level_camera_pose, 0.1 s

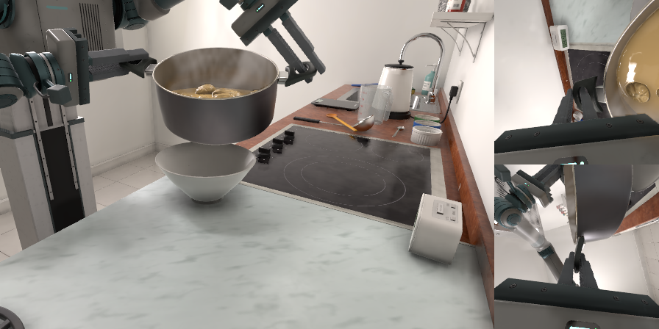R -218 64 701, 67 -9 74, -25 91 34, 12. L 131 66 645, 69 72 1, -69 65 32, 18. Camera 311, 2 38 92, 100 -4 0
R445516425567491574475591534012 L533516411569572501431565532018

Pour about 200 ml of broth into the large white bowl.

R445516425568490573474590536000 L532516411569572502431565531000
